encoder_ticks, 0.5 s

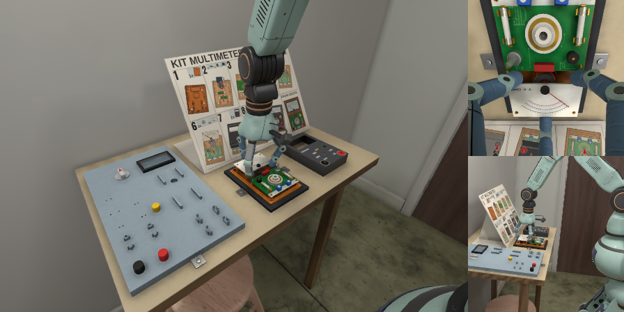R joints 6 38 107 0 28 -73, 467 -51 24, 1 -1 -100, 39 92 -1, 69, tips 0 -40 146, 35 20 146, -40 23 147. Torso joints 290. Camera 33 255 399, 73 -40 -55, -49 -87 -1
2112,2478,3264,2052,2366,1220,69,0,-40,146,35,20,146,-40,23,147,290

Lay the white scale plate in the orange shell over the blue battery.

2112,2480,3262,2052,2366,1220,73,0,-43,146,38,22,146,-43,24,147,290
